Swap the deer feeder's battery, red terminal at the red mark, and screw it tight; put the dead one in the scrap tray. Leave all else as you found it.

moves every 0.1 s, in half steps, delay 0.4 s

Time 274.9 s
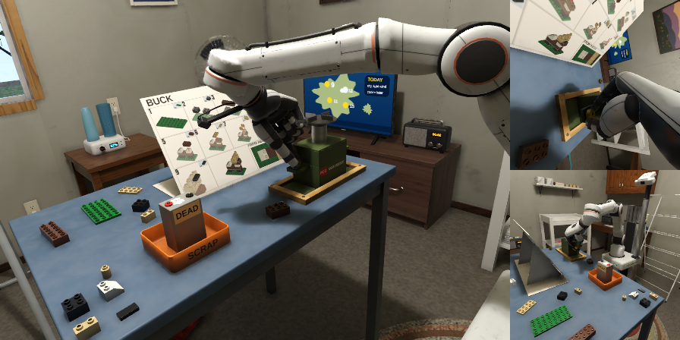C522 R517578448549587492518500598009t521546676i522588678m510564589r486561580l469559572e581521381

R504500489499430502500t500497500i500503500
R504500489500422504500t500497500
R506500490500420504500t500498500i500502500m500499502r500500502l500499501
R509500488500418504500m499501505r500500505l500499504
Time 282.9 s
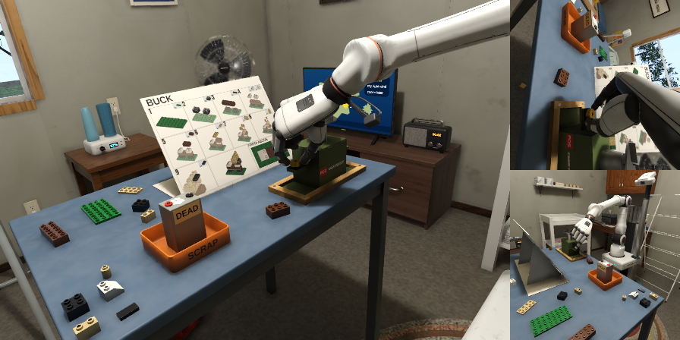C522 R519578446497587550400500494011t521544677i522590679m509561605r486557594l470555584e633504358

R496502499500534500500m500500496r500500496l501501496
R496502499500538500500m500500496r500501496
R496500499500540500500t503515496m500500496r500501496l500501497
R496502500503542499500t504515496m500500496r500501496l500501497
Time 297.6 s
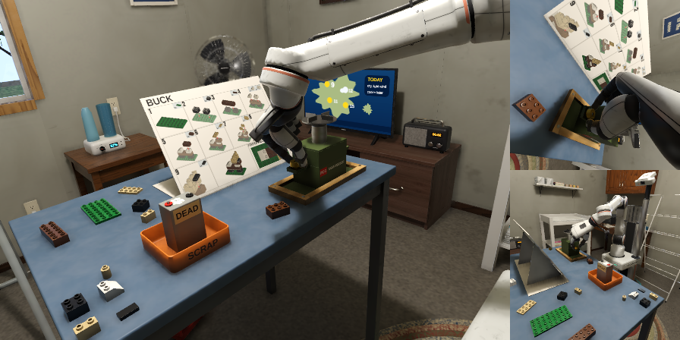C522 R518579447541586531439501579015t519541676i522591678m509564589r485561579l469559572e608507369

R507500498499456504500t501499500m500501508r500497505
R509500499499456504500r500498504l501500505
R509500499499460504500m500502505r500500503
R508500501499462502500m500501503r500500503l501500503
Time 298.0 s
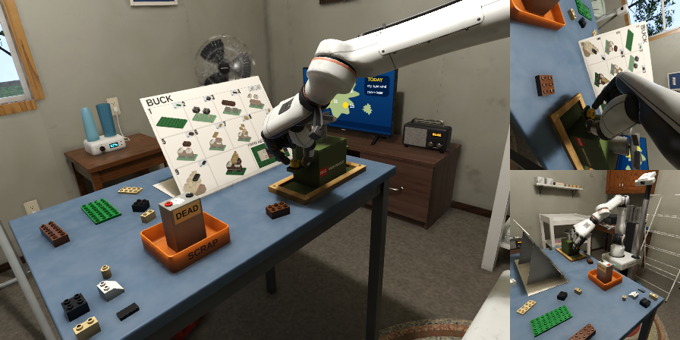C522 R518579447525586545412501547015t520541676i521593678m509560595r487559584l469557576e626504363

R506500502499464502500m499501503l500500502
R506500502499466502500r499501502
R504500501499478502500r499501502
hold
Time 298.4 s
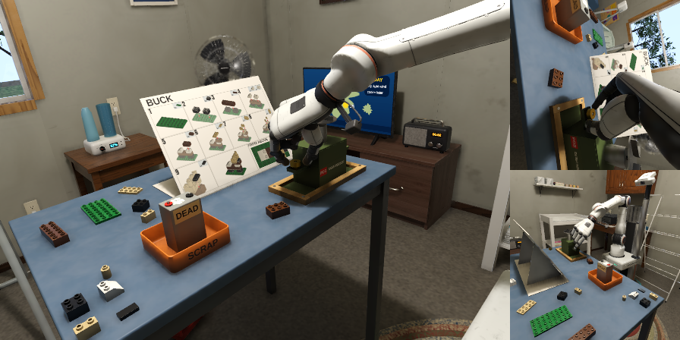C522 R519579446509586550401501517016t521540676i521593678m509561603r487556590l470556583e633504359

hold
hold
hold
Rt501501501i501497500
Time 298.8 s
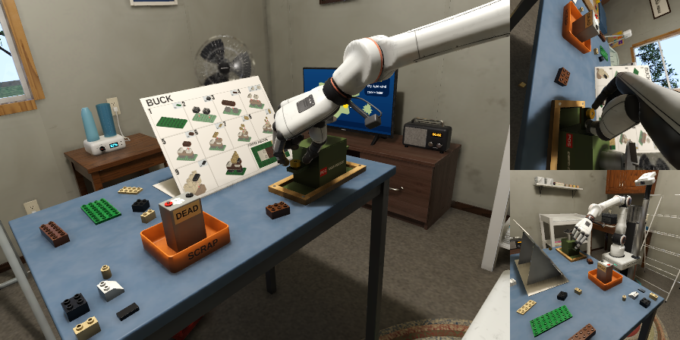C522 R519578447497586551400500493017t521540676i521593678m509562605r486557593l469556585e634504358

R502502501500504500500t500504500i501495500
R500502500500506500500t500505500i501495500m499500500
R500502500500506500500t500505500i500499500
R502502501500506500500t500504500
R500502500500510500500t500503499i500494498
R499504497500520500500t501510497i502485496m500500496r500501497l501500497
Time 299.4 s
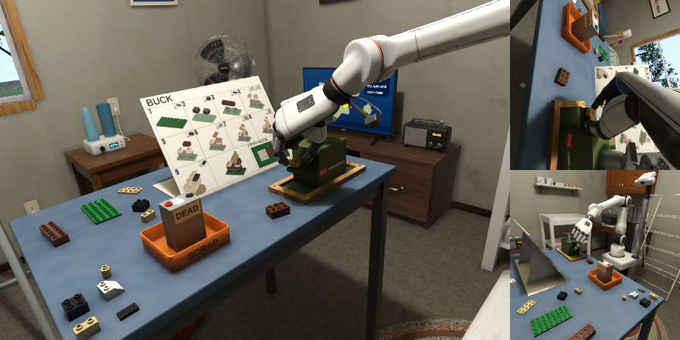C522 R519579447497586550400500495014t521541677i522591678m508562605r486557593l469556585e634504358

R498504499500528500500t502518494i503478493r500500496l501501496
R498502499500534500500t503520493i503477492m501500495r500500496
R498502499500540500500t503520494m501500496r500500496l501501496
R498502499500542500500t505520494i502478493m501500496r500501496
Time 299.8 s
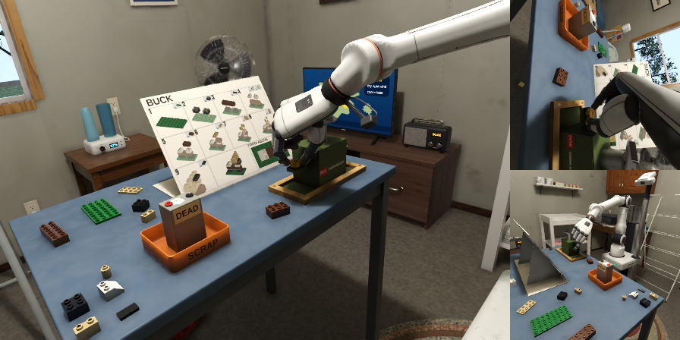C522 R519579447500587550400500500010t521545677i523590678m508562605r486557593l469556585e633504358

R497502501500544500500m500500496r500501496l501501497
R497502501501548498500i503479493m500500496r500501496l500501497
R499502502501548498500t508521493m500500496r500501496l500501497
R499502504501548498500i503480493m500500496r500501496l500501497
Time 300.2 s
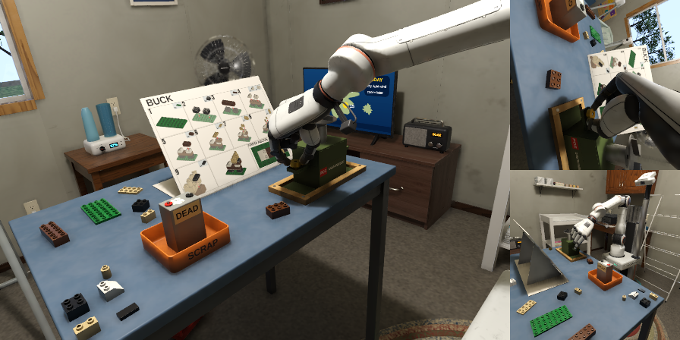C522 R518579447510587548402500521007t519546676i523587678m509562600r486557589l470557581e631504360

R500502504501548498500t510521493m500500496l500501497
R501504503501546498500m500501496r499502498
R505502498500482500500
Rt512522494r499502499
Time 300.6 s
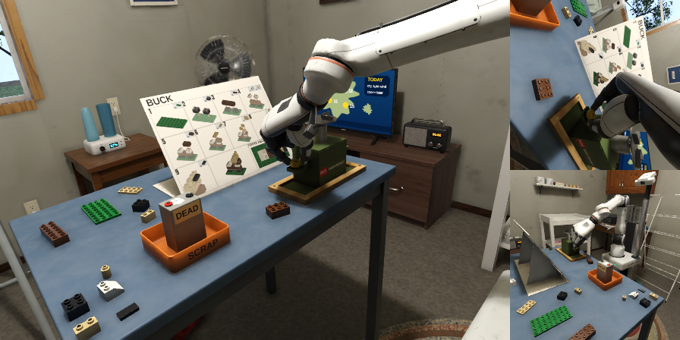C522 R518579447527587541417500555008t516546676i523586678m509563594r486558583l470558576e624504364

Rt512523493i502482494
hold
hold
hold
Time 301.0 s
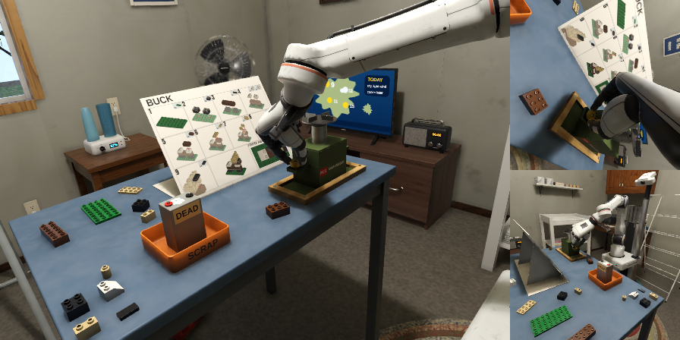C522 R517579447533587536426500568009t516545676i523585677m509563589r486560580l469559573e618505366

R503504499500508500500
R503506499503518499500
R500506500501530498500
R499506502500540500500
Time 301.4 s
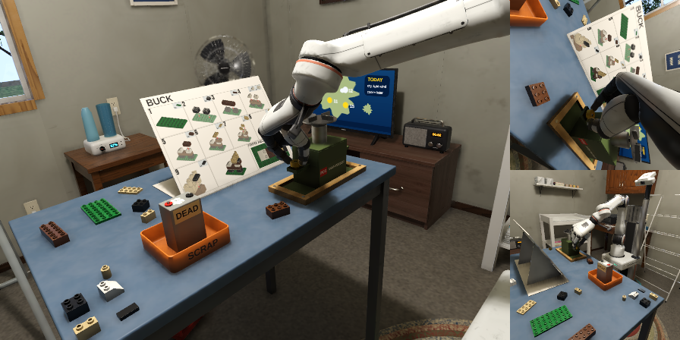C522 R518578447531587538422500563008t519546676i523587678m509563589r485560580l469559573e621504365

R501506503500546500500
R503502499500498500500t513521494r500501499
hold
Rt515522494
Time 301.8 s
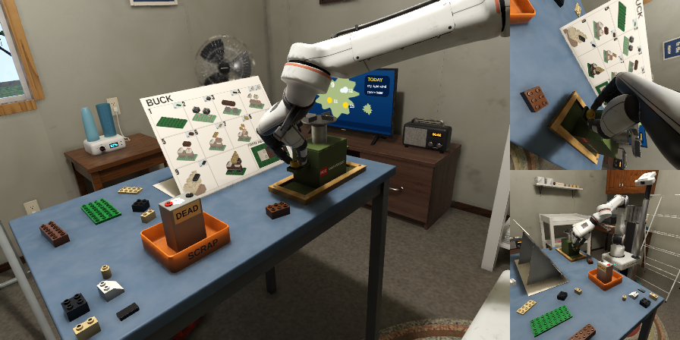C522 R517578447536587534432500574008t517546675i523587678m509563589r485560580l469559573e617505366

hold
hold
hold
R503504499t512520494i502482494
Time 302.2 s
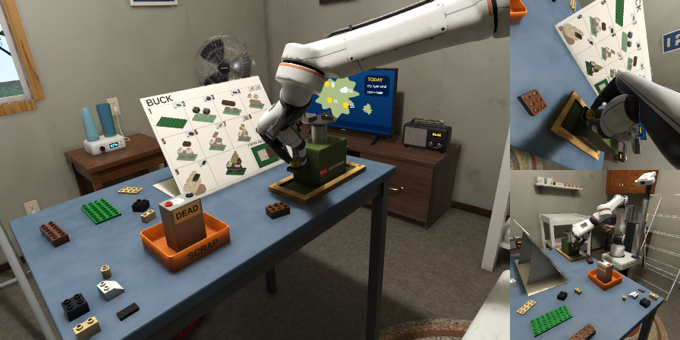C522 R517578447537587533434500575008t518546676i523587678m509563589r486561579l469559573e615505367

Rt505509498i500492498
Rt500499500i500501500
hold
R503502499t501498500i500501500
R502498501t501498500i500502500
R502488501t501496500i500503500
R504478500t502494500i499507500m500499507r500498506l501497504
R504472501499500502500m500499506r500498505l501496505
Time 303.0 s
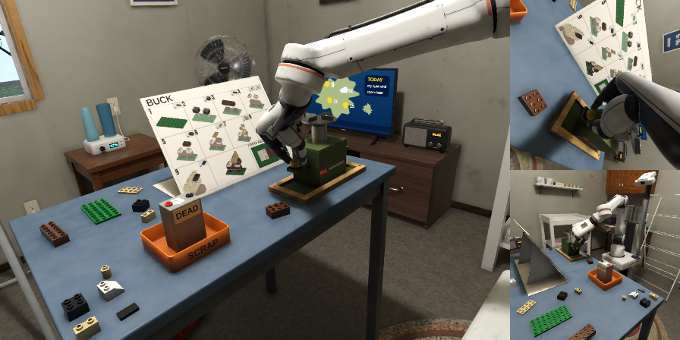C522 R517578447537587532434500576011t517544676i523588678m509563589r486561579l469559573e614505367

R501468503497500503500t502497501i499503500m500499511r500497509l500499506
R501454509493498506500l500499504
R501438515489496511500t501500500m500501505r500499506
R502418529484494513500m500500503l501500502
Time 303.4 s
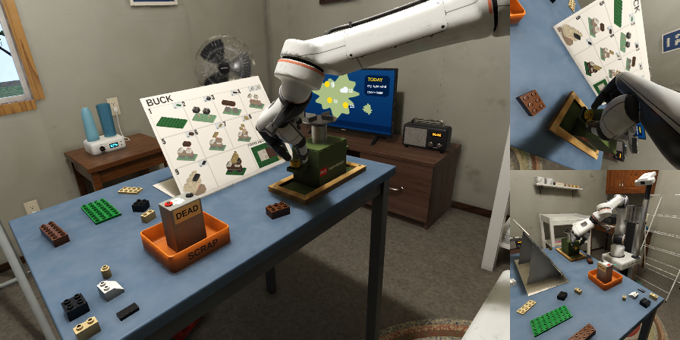C522 R517576447537587532435500576017t519539676i523593678m509563591r486560581l469558574e615505367

R501412543481494516500m499500503r500500503l501500502
R498420568479494520500r500500502l501500502
R498436589479494520500m500500502l501500503
R505462605479492520500r500500501
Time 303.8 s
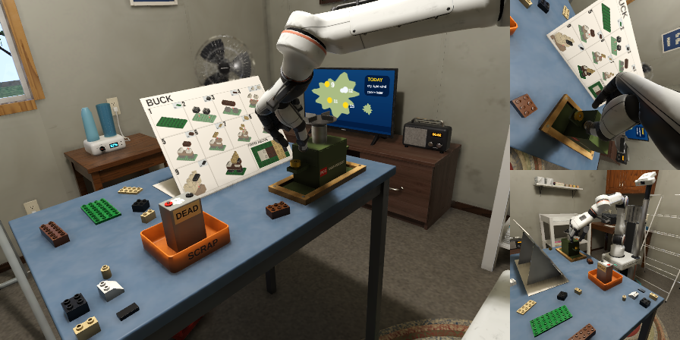C522 R517568448534589530434500575022t520536677i522596678m509562601r486557590l469556580e617505367

R511486611479492520500
R520508615479494520500
R527526613481496521500
R536538608481494521500
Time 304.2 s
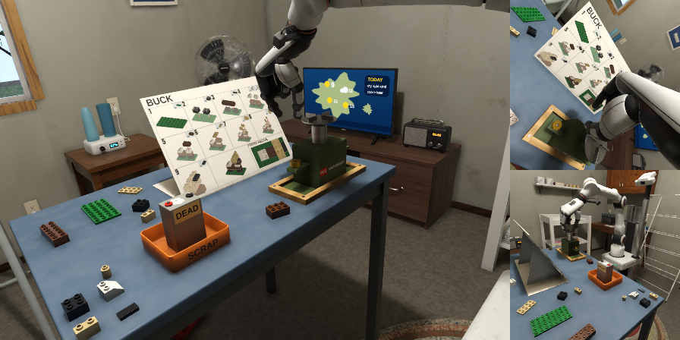C522 R515549461520597516430503571021t521537676i522596678m509562604r486557593l470555583e613506373

R543544600481494521500
R553554595479496520500
R560560589479496520500
R567566577479494520500
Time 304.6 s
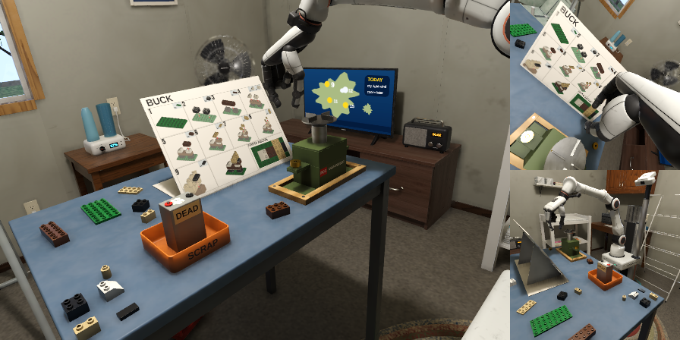C522 R518549484506600500425504566021t521537676i522596678m509561605r486557594l470556584e606511389

R572568568480494518500
R580570554480494518500
R584572543479494520500
R581574525480496518500
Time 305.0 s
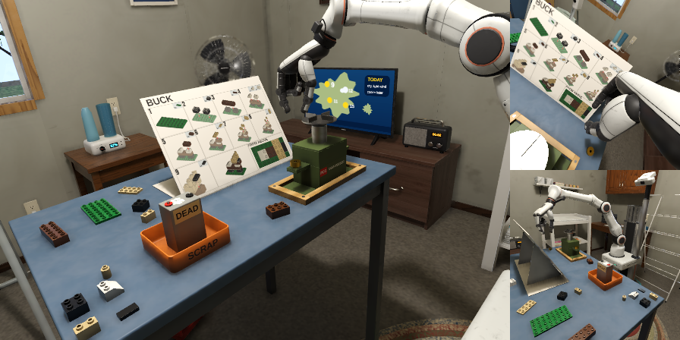C522 R527559504492599485422504562021t521537676i522596678m509561605r486557594l470556584e607520407

R570574512482496514500
R547566501485496511500
R527558497489496506500
R508546497495498502500
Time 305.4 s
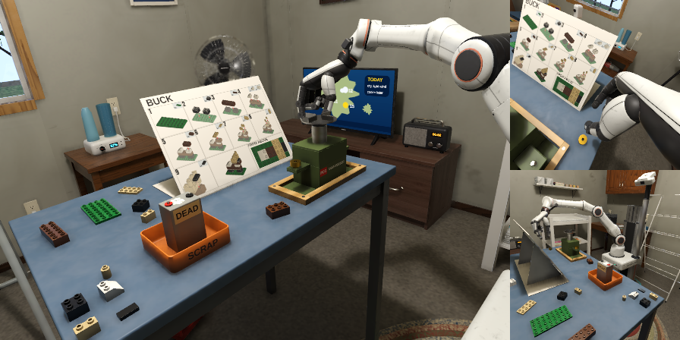C522 R543573516480593469418501557021t521537676i522596678m509561605r486557594l470556584e613529421

R501534496
R501520496500500500500
hold
hold
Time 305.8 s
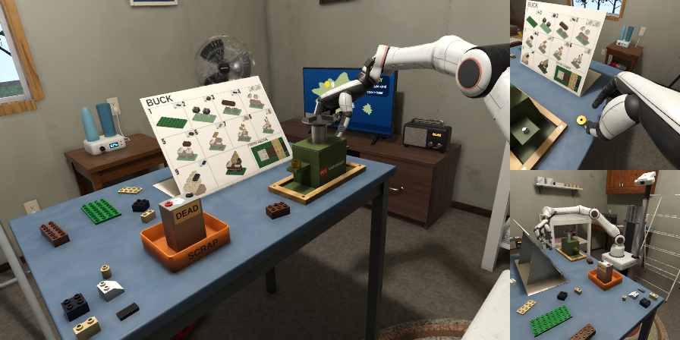C522 R553587517473587459416500555021t521537676i522596678m509561605r486557594l470556584e619534427

hold
hold
hold
hold
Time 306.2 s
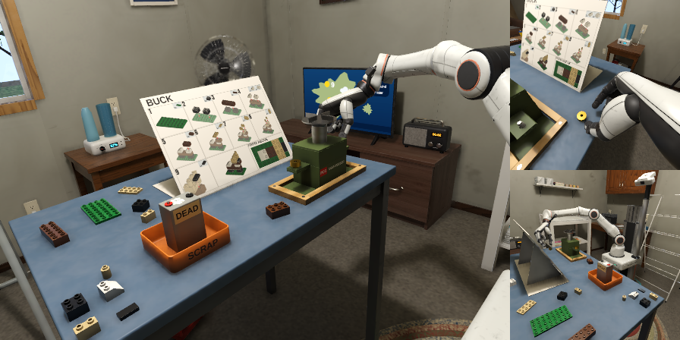C522 R554591517472586458416500555021t521537676i522596678m509561605r486557594l470556584e619534427

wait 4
R499500497
hold
hold
hold
R492502482
R484504470
R481506465
R485512471501498498500
R493518480
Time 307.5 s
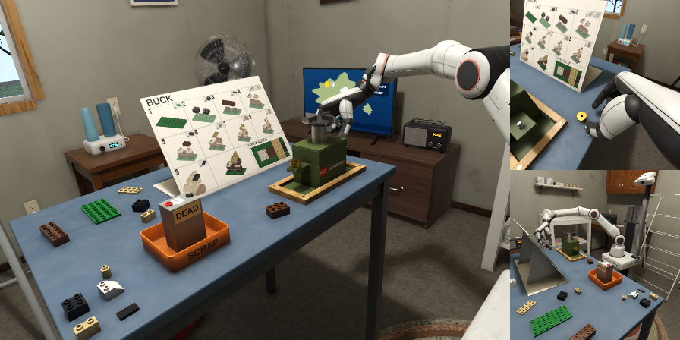C522 R553591517472586458416500555021t521537676i522596678m509561605r486557594l470556584e619534427

R497522490
R501522496
R501520498
R500512500
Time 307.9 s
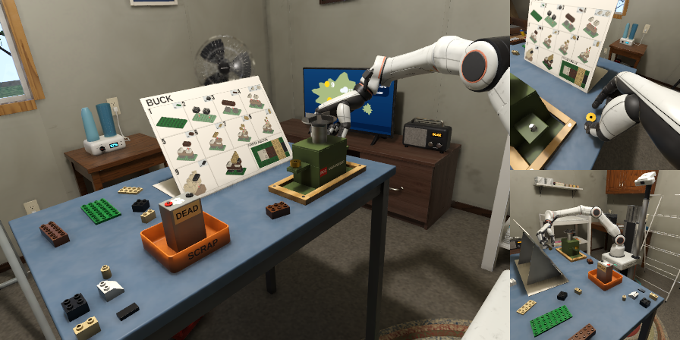C522 R550593510473587458416500554021t521537676i522596678m509561605r486557594l470556584e618529422

hold
hold
hold
hold
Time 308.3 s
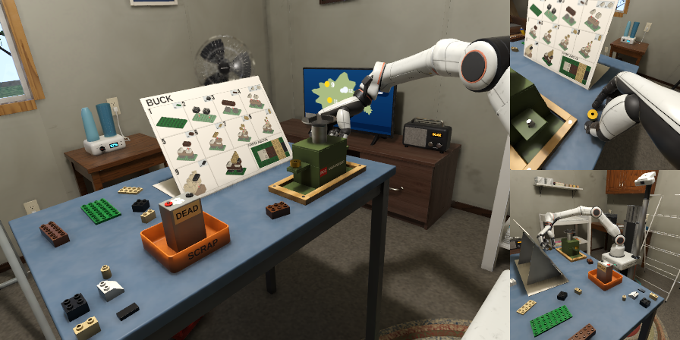C522 R550597510473587458416500554021t521537676i522596678m509561605r486557594l470556584e617529422

Rt500504500i500495500
hold
Rt500504500i500494500
Rt499504500i500494500
Rt499504500i500494500
Rt499504500i500494500
Rt499505500i500498500
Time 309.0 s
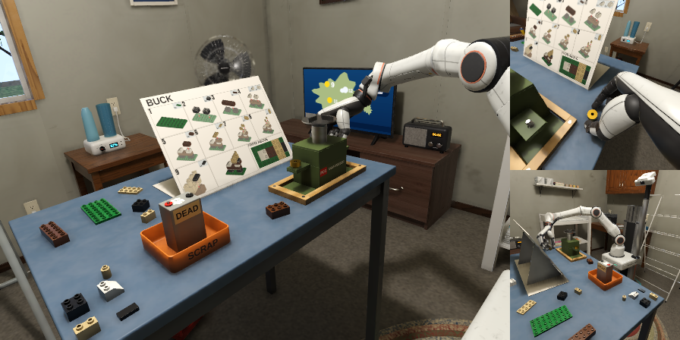C522 R550598510473587458416501554017t522539676i522593678m509561605r486557594l470556584e617530423

Rt499503499i500496499
Rt500507498i502491497m500500497r500500497l500500498
Rt500512497i502487496m500499495r500500496l501500496
Rt500513497r500500496
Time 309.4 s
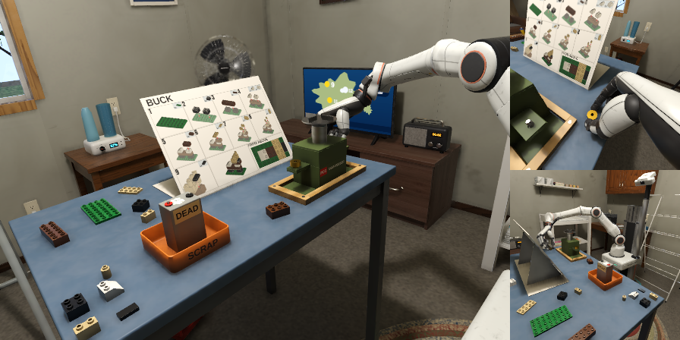C522 R550598510473587458416501554012t522542677i522587679m509562605r486557594l470556584e617530423

Ri502488496m500500495r500500496l501501496
Rt500514496m500500495r500500496l501501496
Rm500500496r500501496
Rm500500496r500501496l500501497
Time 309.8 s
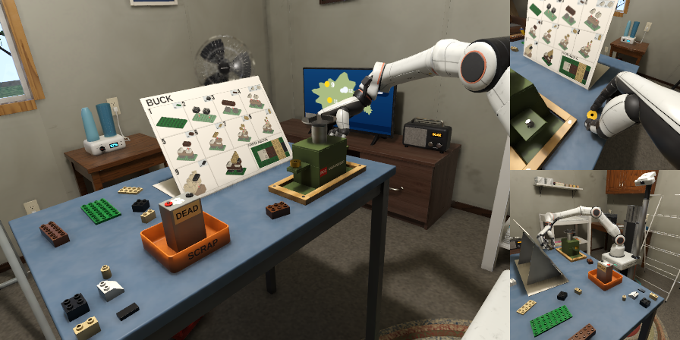C522 R550598510473587458416501554010t522542677i522584678m509561602r486557591l470556581e617530423

R501494498t500513497m500500496r500501496l500501497
R501480498m500500496r499501496l500501497
R501464496502500501500t501511497i501489497m500501496r499501497l500501497
R501458496502498501500t501507498i501493498r499502498
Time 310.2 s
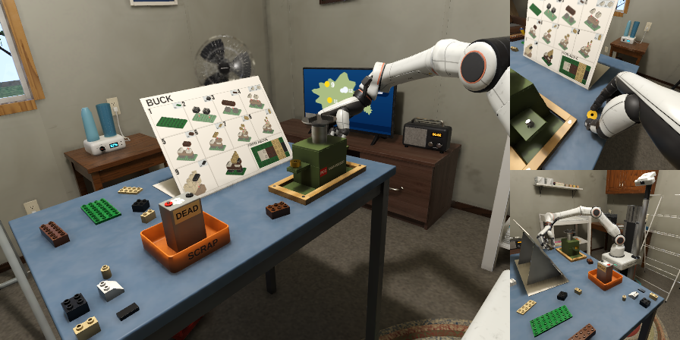C522 R550598510473587458416501554009t522543676i523585678m509561596r486557586l470557577e617530423

R500454489500490500500t501506499i501494499m500502499l500501500
R499450480500476500500t501507498i501492498r500502500
R501438464500462500500t501509498i501491497r500502499
R504428446498452499500t501510498i501490497m500500499
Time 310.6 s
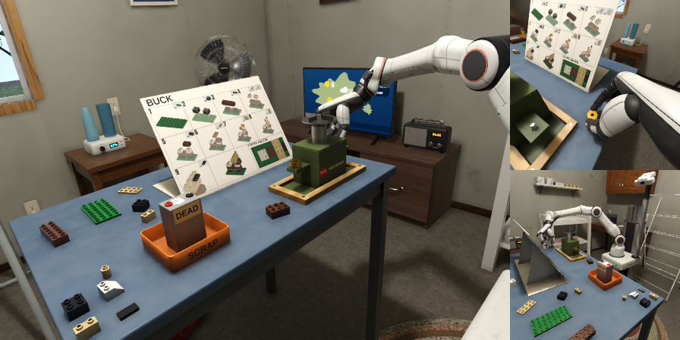C522 R550594510473587458416500554009t522543677i523585678m510562591r486558581l470558573e617529422

R504426435498448499500t501511498i501489497l500500499
R505432431498448499500t502513497i502488496
R505454438496454499500i502487496
R502486449496464499500
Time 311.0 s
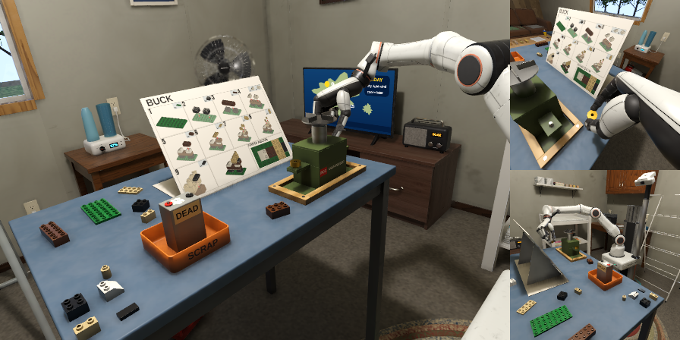C522 R550582506480587455408500540011t522543676i522585678m510564590r486560581l469559573e616531424

R501512464494474498500
R502520479494484498500r500500499
R502522490
R502520494
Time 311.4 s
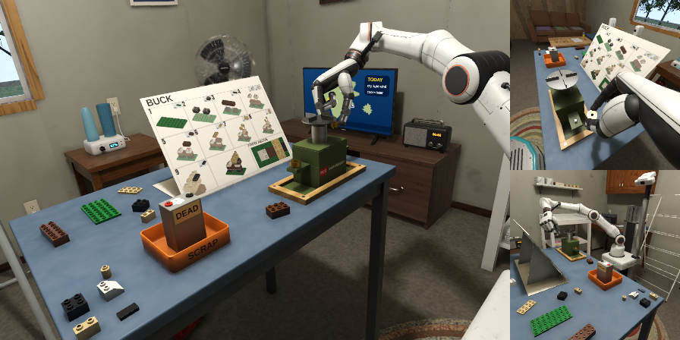C522 R552568493497588452400500505010t522543677i522585678m510564589r486561580l468559572e613536428

R502520494
R500518496
R500512496
hold
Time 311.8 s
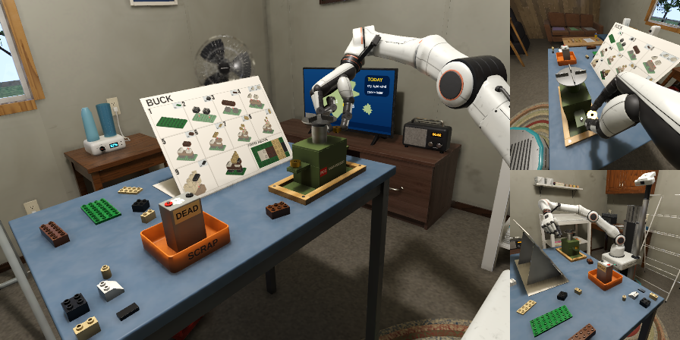C522 R553571489504587451400501493010t522543677i522585678m510564589r486561579l468559572e611538429

Rt500509498i501491498
R501502496t500506499i501494499
Rm499500501r500500501l501500501
Rm499500502r500499502l501499502
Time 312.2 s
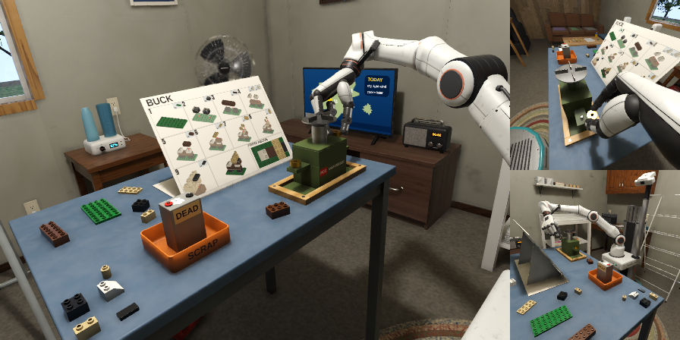C522 R553574488504587450400501493010t522543677i522585678m510564589r486561579l468559572e611538429

Rm500500503
hold
hold
hold
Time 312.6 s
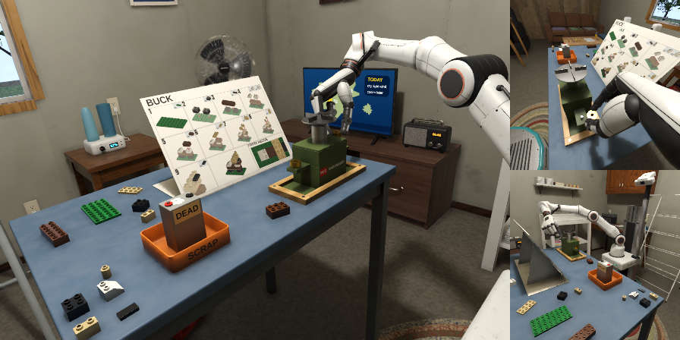C522 R553574488504587450400501493011t522543677i522586679m509563590r486561580l469559573e611538429

R502500488
R505498476
R507498471t501507498i501493498r500500501l501500501
R506498472t501508497i501491497m500500499r499501500l501500500
R505500476t501510498i501490497m500500498r499501499l500501499
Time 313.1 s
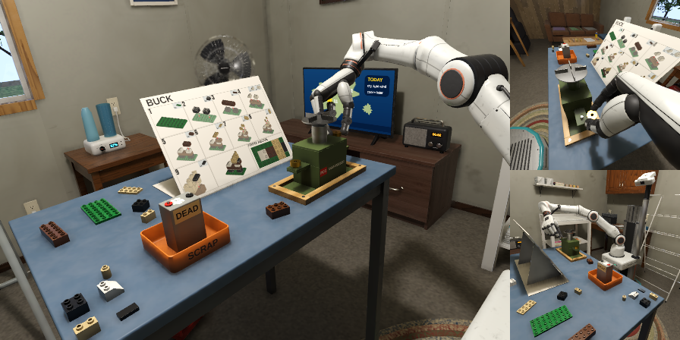C522 R553574488504587450400501493011t522543677i522586679m509563592r486560581l469558574e611538429

R503502482t501511497i501489496r500501498
R502506488t501510498i501491498m500500498r500501498l500501499
R502508494t501507498i501495498m500500499r500500499
Rm500500501r500499500l501500501
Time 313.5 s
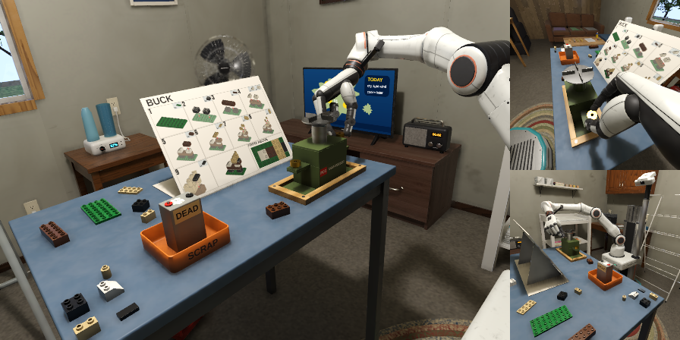C522 R554573483504587450400501493011t522543676i522585679m510563592r486560582l469558574e612531423

Ri501494498r500499501l501499501
Rt501506499m499500502
hold
R501502498
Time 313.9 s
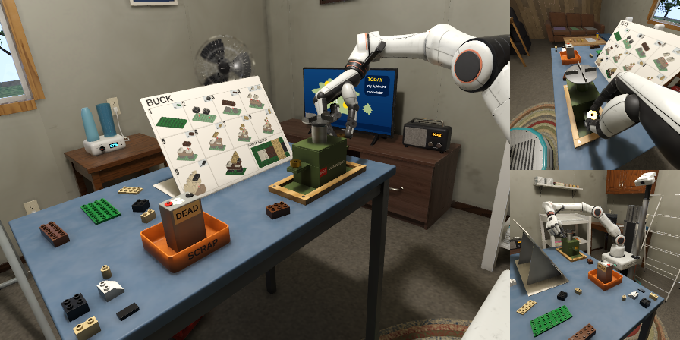C522 R554574481504587450400501493011t522543677i522586678m510564590r486561580l468559573e613529421

R501504498
R501508498
R501508498
R501508498
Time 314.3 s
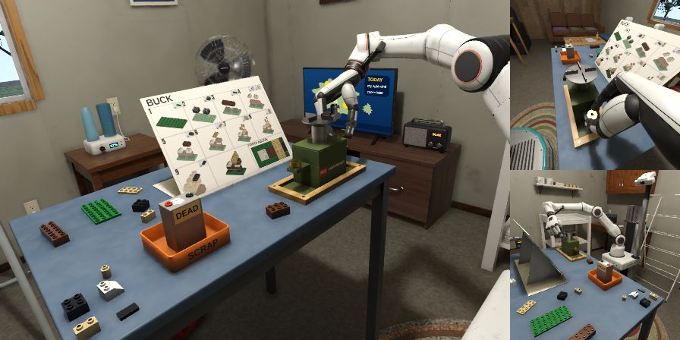C522 R554574481504587450400501493011t523543677i522586678m509563591r486560581l469558574e613529421

R501508498
R501508498
R499508497
R500508496
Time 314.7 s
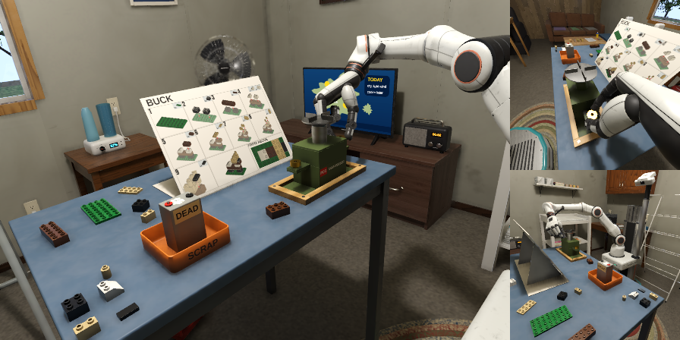C522 R554575481504587450400501493011t523543677i522586678m509563592r486560581l469558574e613529421

R501508496
R501508498
R501510498
R501500498t500507498i501493498r500500501l501500501
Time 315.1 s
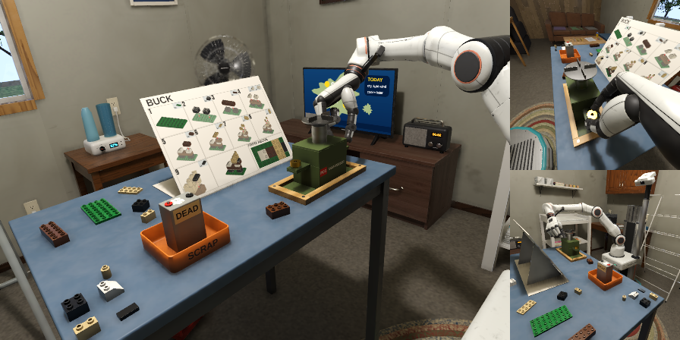C522 R554577481504587450400501493011t523543677i522586678m509563592r486560581l469558574e613529421

Rt500508498l501500500
Rm500500499r500500499
hold
Rr500501499
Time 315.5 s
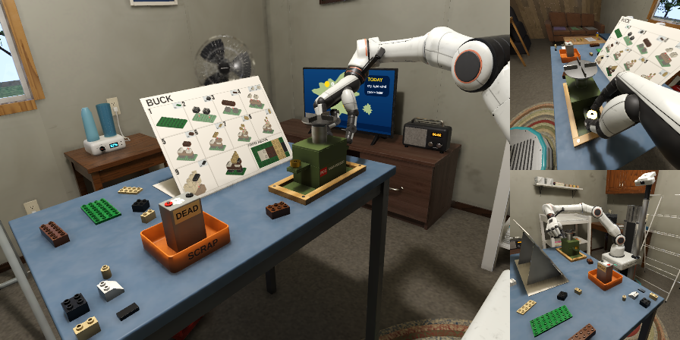C522 R554578481504587450400501493011t523543677i522585678m509563592r486560581l469558574e613529421

hold
Rt500507498
R501502498501504503500t500508498
R501502498501510503500
R505500498499526502500
R508500497499542502500t500509498i500493498
R508500495502560501500i501493498r499500499l500501499
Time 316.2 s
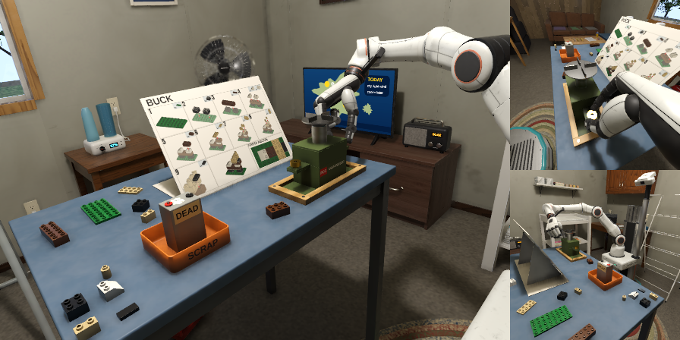C522 R554578481504587450400501493011t523543677i522585678m509563591r486561581l469558574e613529421

R510500495502572501500t501510498i501491498m500500499
R511500494502578501500t502512497i502489497
R510502491502580501500t503513496i502487496m500501499r500501499
R509502488502582501500t503515496i502485495
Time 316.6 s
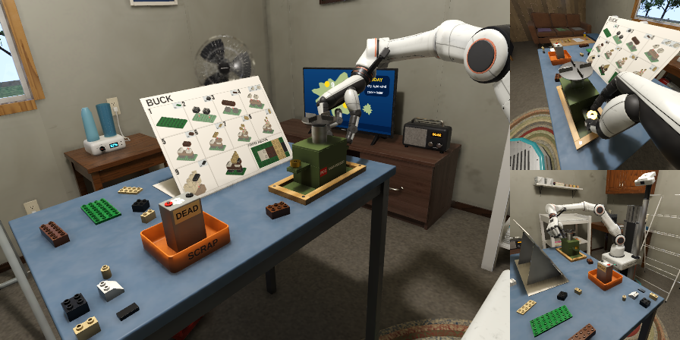C522 R554578481494586450401500511011t522543677i522585678m509563591r486561581l469558574e616522414

R507500488504582500500i502484495
R505500487504570500500r500500499
R504500489503552499500t503515496
R501502492501540498500
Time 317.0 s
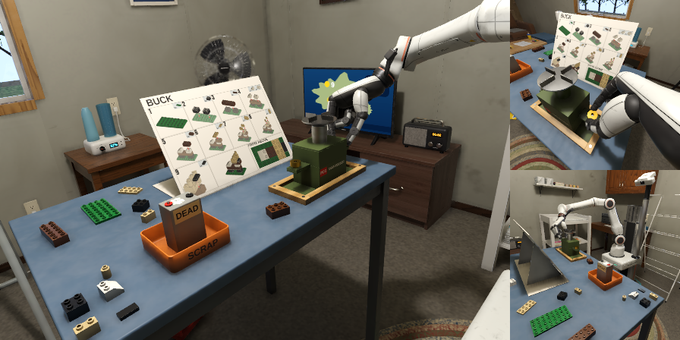C522 R555578481472586457417501555010t521543676i522585678m509563590r485561580l469559573e624509390

R501502492501538498500
R502502490501538498500
R500502489501538498500
R499502491501536498500
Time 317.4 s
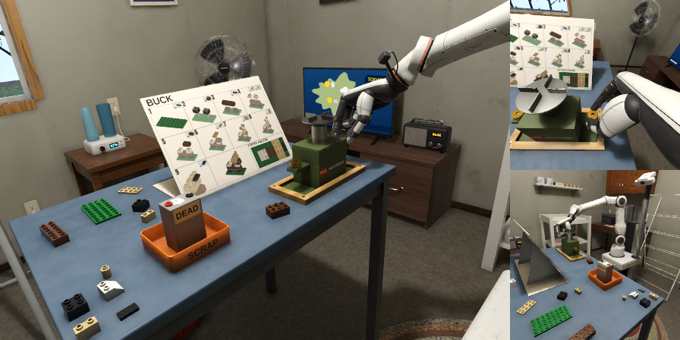C522 R555578481454586478457500590010t521544676i522586679m509564589r486561580l469559573e628504367

R499502491500532500500
R499502491500530500500
R499502491501530498500
R498502493501524498500t505513497
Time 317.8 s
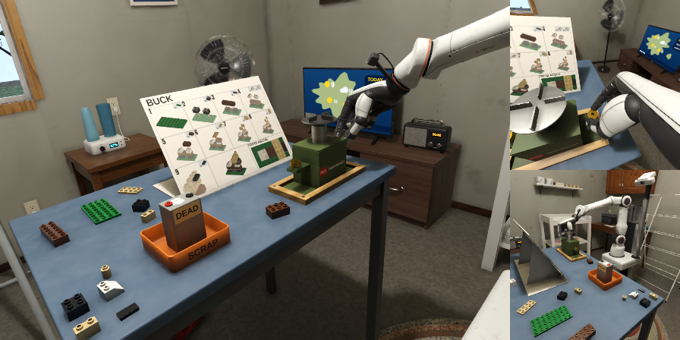C522 R555578481450586494488500599009t521545676i522586679m509564589r486561580l469559572e631504357

hold
R497502497498502499500
hold
hold
